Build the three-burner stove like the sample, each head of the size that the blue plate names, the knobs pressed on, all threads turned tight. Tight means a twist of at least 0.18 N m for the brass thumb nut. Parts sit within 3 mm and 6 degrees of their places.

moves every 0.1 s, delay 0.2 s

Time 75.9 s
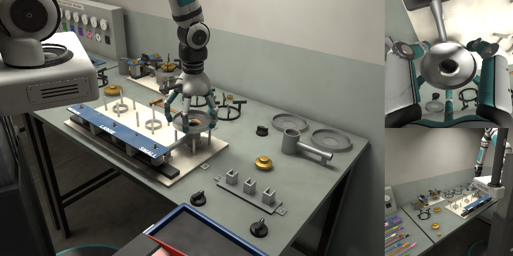C530 R506618477500600500529500596116t500433646i563479647m539553647r462553647l437480647e469462460

hold
hold
R500500498i483504499
hold
hold
hold
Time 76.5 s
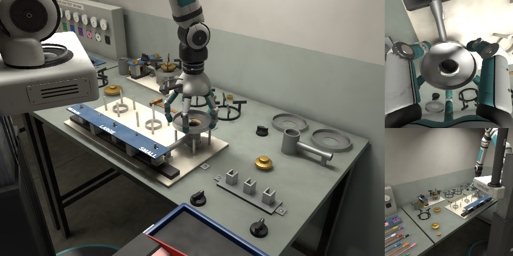C530 R506619477500600500529500596116t500433646i563479647m539553647r462553647l437480647e469462460

R500501499
R500503500
R500505500
R500506499
R500507499
R499507499
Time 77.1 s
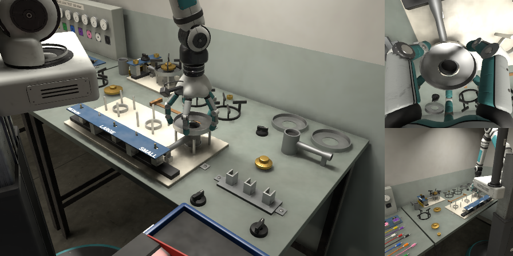C530 R506621477500600500529500596116t500433646i563479647m539553647r462553647l437480647e470464460

R499506499
R499505499
R499503499
Ri484505500m489487499
R500499499
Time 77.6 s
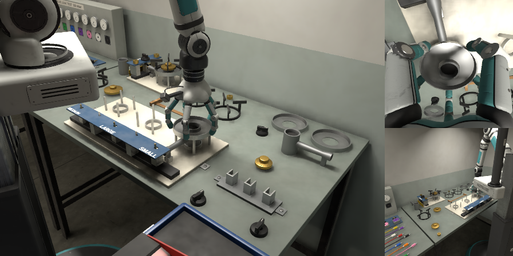C530 R506624477499600500529500596116t500433646i563479647m539553647r462553647l437480647e473466462

hold
Rt500509500i487504500m492490500r507490500l513504500
Rt500503500i496501500m497497500r502497500l504501500
Rt500499500i501500500m501500500r500501500l499500500
Rm501500500
Rt500499500i501500500m500501500r500501500l499500500
Rt500499500m500501500r499501500
Rt500497500i503499500m501502500r498502500l497499500
Rt500494500i506498500m504506500r496505500l494498500
Rm504505500r496505500
hold
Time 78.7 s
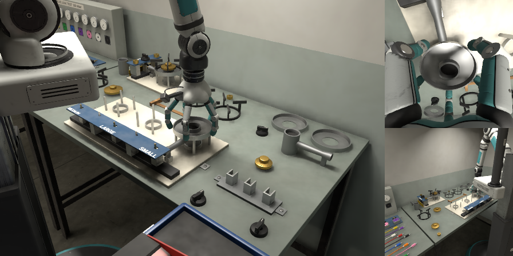C530 R506624477500600500529500596123t500430646i566478647m540556647r460556647l434479647e474467462

Rt500499500i501500500
hold
Rl500499500
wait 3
R499496499
R499491499
R500487499
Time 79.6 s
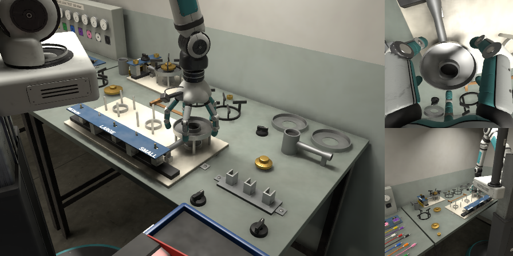C530 R506624477500600500529500596133t500425646i571477647m544560647r456560647l430477647e474467462

R500485498t500502500i498501500m499499500r501499500l502501500
R503485497t500506500i495502500m497496500r503496500l505502500
R508487495t500509500i492503500m495493500r505493500l508503500
R515490492500501500500t500511500i490503500m494491500r506491500l510503500
R520492489i489503500m493491500r507491500l511503500
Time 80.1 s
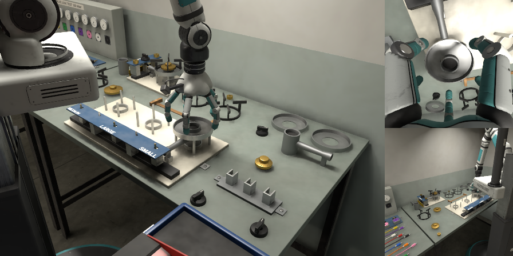C530 R507618476500600500529500596127t500429646i568478647m542558647r458558647l432478647e469462460

R525495487500501500500t500506500i489503500m493490500r507490500l511504500
R528498486500502500500t500504500i489504500m493490500r507490500l511504500
R530500486t500505500i489504500m493490500r507490500l511504500
R529501485500502499500t500506500i489504500m493490500r507490500l511504500
R529502485500502499500t500508500i489504500m493490500r507491500l511504500
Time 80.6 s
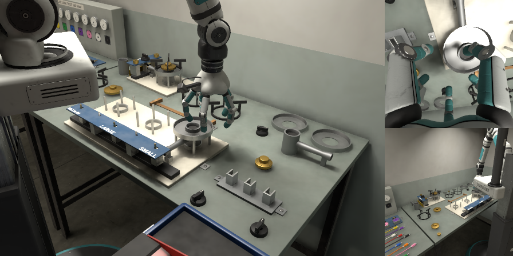C530 R520615470499600500532500595097t500440646i552483647m532544647r468544647l448483647e472463455

R529503486500502500500t500510500i494502500m497496500r503496500l506502500
R530504486500502500500t500511500i495501500m497496500r503496500l505501500
R529505486500503500500t500511500i496501500m498497500r502497500l504501500
R529506486t500502500i495502499m496495499r503495499l505502499
R529508486499502499500t500508498i484505496m490487496r510486496l516505496
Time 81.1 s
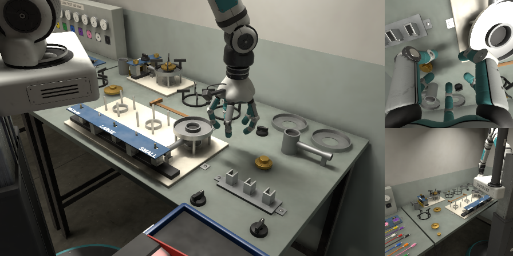C530 R535617464499600501535500594074t500452647i541487647m526535647r474535647l459487647e480469451

R528510486499502499500t500502500i499500500m500499500r500499500l501500500
R527511487500502499500t500505499i496501499m498497499r503497499l504501499
R524514488t500500501i507498502m505506502r496506502l493498502
R520516490m503504501r497504501
R514516493
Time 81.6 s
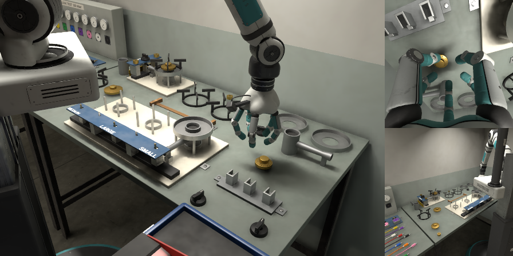C530 R552622456500600500539500592057t500460646i533489645m521528645r480528645l467489645e489478448

R509515495
R504512497
R501509499
hold
R499501500
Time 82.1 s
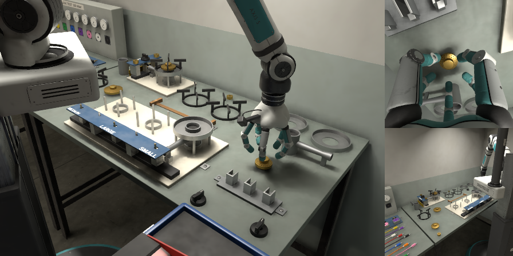C530 R558631453500600500539500592063t500460647i538488647m523532646r477532646l463488647e495487446

hold
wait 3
R498498500
hold
hold
hold
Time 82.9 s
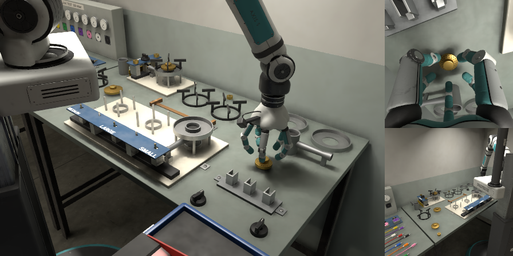C530 R558631453500600500539500592064t500460647i538488647m523532646r477532646l463488647e496488446

R499511499
R499522498
R499524498
R499518499
R499510499
hold
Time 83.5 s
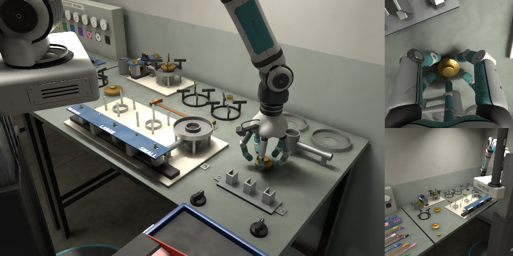C530 R558639453500600500539500592064t500460647i538488647m523532646r477532646l463488647e498493446

hold
R499499500t500502500i498500500m499499500r501499500l502500500
Rt500505500i495501500m497497500r503496500l505501500
hold
Rt500505500i495502500m497496500r503496500l505502500
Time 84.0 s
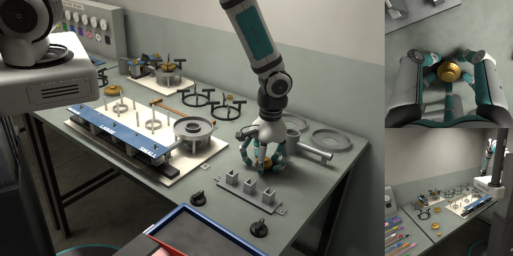C530 R558641453500600500539500592062t500461647i537488647m523532646r477532646l463488647e499495446

Rt500505500i495502500m498496500r503496500l505502500
Rt500505500i495502500m498496500r503496500l505502500
Rt500505500i495502500m497496500r503496500l505502500
Rt500501500i498501500r503496500l501500500
Rt500502499i497501499m499498499r502498499l503501499
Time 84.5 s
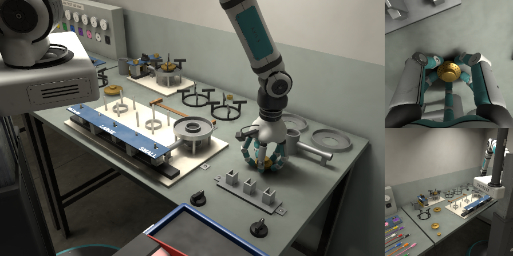C530 R558641453500600500539500592048t500468647i530490647m519526646r481526647l470490647e499495446

Rt500506497i491503496m495494497r505493496l509503496
Rt500511496i485505494m492489495r508489494l515505494
Rt500512495i484505492m491488493r509487493l516505492
Rt500511496i484505493m491488494l516505493
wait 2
R499488500
R496477501
R486466506
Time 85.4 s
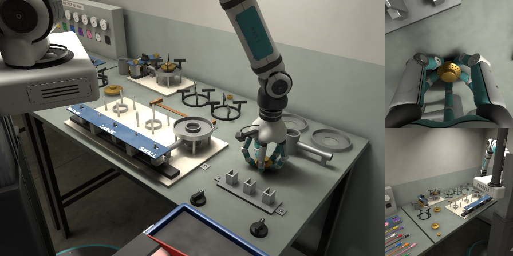C530 R557641453500600500539500592045t500470646i529491646m518525646r482525646l471491646e499495446

R474460511
R462460517
R454466520500501501500
R449471522
R448475523
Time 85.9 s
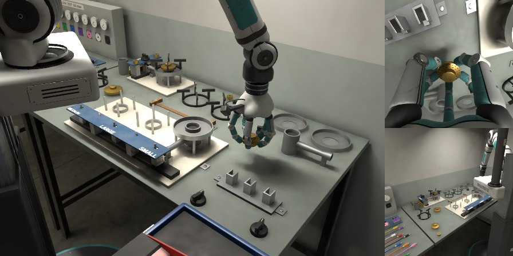C530 R548625457501600500539500592045t500470646i529491646m518525646r482525646l471491646e489479449

R447479524
R446483524
R449491522
R456500519
R471510512
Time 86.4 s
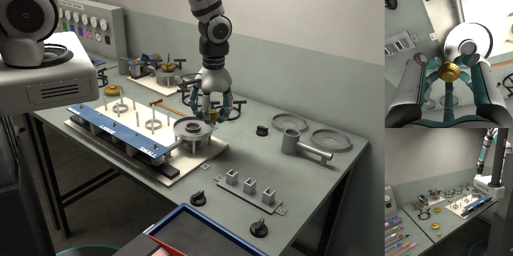C530 R517612472500600500540500592045t500470646i529491646m518525646r482525646l471491646e471462454

R485515506
R494511501
hold
hold
hold
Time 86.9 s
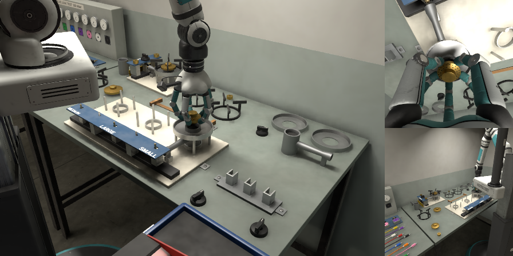C530 R506617477499600500540500592045t500470646i529491646m518525646r482525646l471491646e468462460

R500499499
hold
Rr508487494l515503494
R501499499
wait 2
R499499499
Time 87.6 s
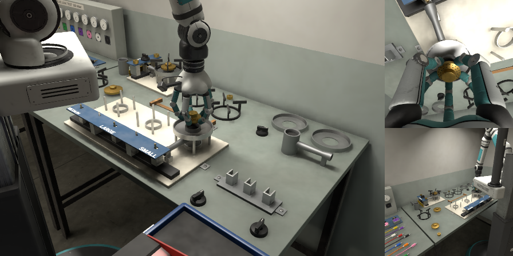C530 R506617477499600500539500592045t500470646i529491646m518525646r482525646l471491646e468462459

hold
R499502498
R499507498
R499509499
R499508499
R499506499
R499506498
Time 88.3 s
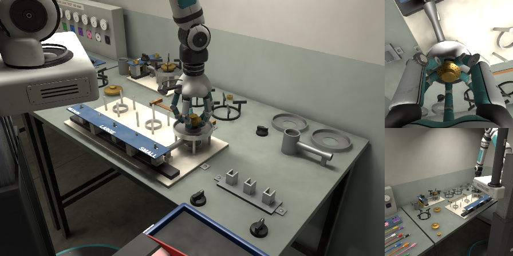C530 R506620476499600500539500592045t500470646i529491646m518525646r482525646l471491646e470464460

R499505499m492488494l515505493
R499502499
hold
hold
hold
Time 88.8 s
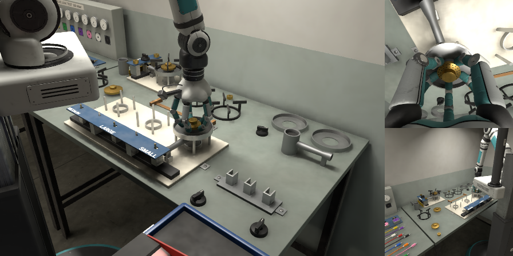C530 R506623476500600500540500592045t500470646i529491646m518525646r482525646l471491646e473466461

Rt500508497i488503496m494491496r506490496l512503496
Rt500503499i496501499m498497499r502497499l504501499
Rt500499500i501500500m500501500r500501500l499500500
hold
Rt500499500m500501500r499500500
Ri501500500r499500500l499500500
Rt500497500i503499500m502502500r498502500l497499500
Rt500493500i506498500m504505500r496505500l494498500
Rt500494500
Ri503499500m502503500r498503500
hold
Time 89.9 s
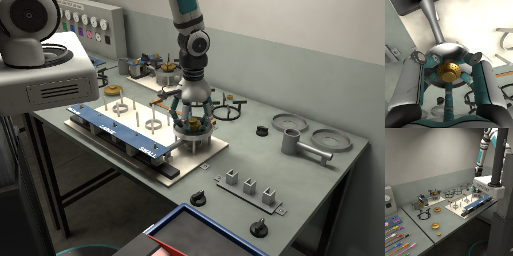C530 R506623476499600500540500592056t500464647i534489647m521529646r479529647l466489647e473466461

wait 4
R499499499
hold
hold
R499492499
R499483499
R500477499
R501477500t500499500i502499500m501501500r499501500l499499500
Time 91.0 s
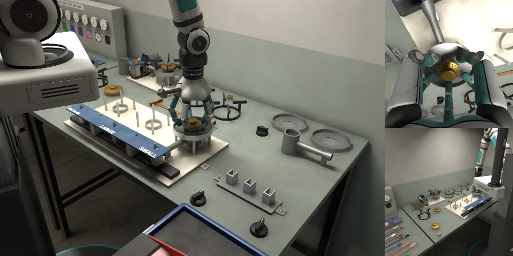C530 R506621476499600500540500592060t500462647i536489647m523531646r477531647l464489647e472465461

R506479508499499500500t500495500i505498500m503504500r497504500l495498500
R512481519499497500500t500492500i508497500m505507500r495507500l492497500
R519487531500492500500t500490500i510497500m506509500r494509500l490497500
R524493539501488500500t500489500i511496500m507509500r493510500l489496500
R527498543501486500500t500489500i511496500m507510500r493510500l489496500
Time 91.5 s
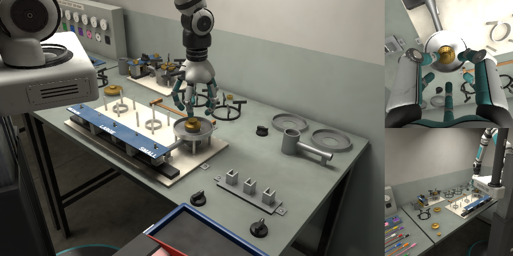C530 R510610482500600499536501593072t500456647i541487647m526535647r474535647l458486647e464459460

R528500544500485500500t500489500i511496500m507509500r493509500l489496500
R527502544500484500500
R527505544501484500500
R527508543501485500500
R526512542501487499500m500501500r500501500l499500500
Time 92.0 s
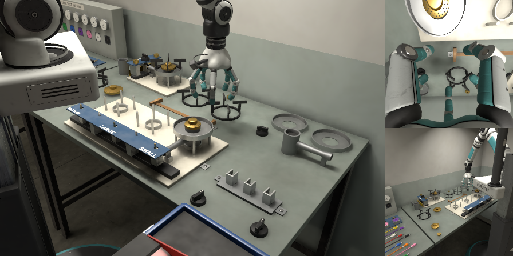C530 R523610504499600499513501599101t500441647i555482647m534547647r466547647l445482647e470467470

R523518537501491499500
R518522529501495500500
R511521517
R505517507
R501509501
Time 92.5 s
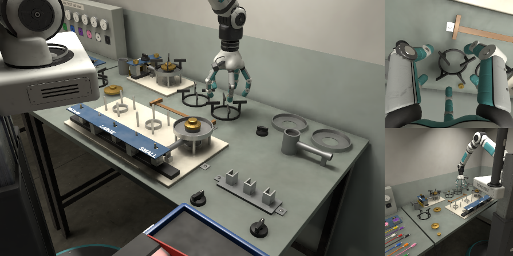C530 R536618525499600499492501600104t500440647i557481647m535548647r465548647l443481647e479483482

hold
R499499499
hold
R500501499
R500511498
R501521498
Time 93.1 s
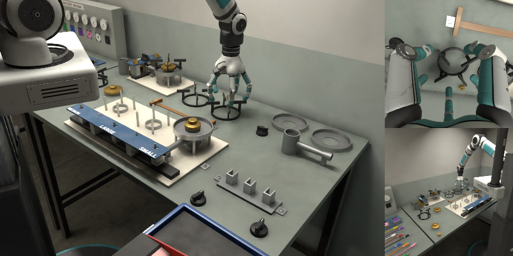C530 R537623527499600500492500600104t500440647i557481647m535548647r465548647l443481647e480488484

R501522499
R500518499
R499509498
hold
R500499499
